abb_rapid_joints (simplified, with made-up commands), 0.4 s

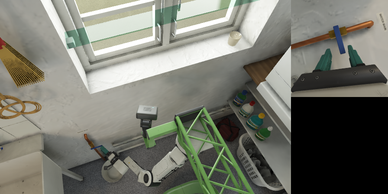R joints 69 -41 -65 59 123 -42 -78, 651 520 492, 86 50 5, 0 -11 99, 49. Torso joints 204. Camera 74 284 2020, 51 -13 -85, -32 -95 -4
MoveAbsJ [69.3,-40.5,-65.0,59.5,123.1,-41.9,-78.5], v10, fine, tool0;
g_MoveTo 49.0;
Set_torso [203.8];

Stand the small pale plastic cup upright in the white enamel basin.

MoveAbsJ [52.6,-36.1,-55.3,70.1,129.1,-50.6,-75.9], v200, fine, tool0;
g_MoveTo 89.0;
